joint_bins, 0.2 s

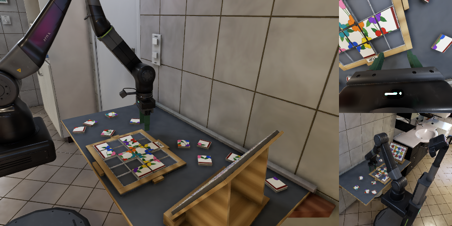R joints 9 48 92 -1 40 6, 525 -143 80, 0 -1 -100, 25 97 -1, 66. Torso joints 466. Base. Camera 98 -869 500, 56 72 -40, 80 -60 4

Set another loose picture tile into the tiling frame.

106 130 127 130 127 177 152 128 128 128 128
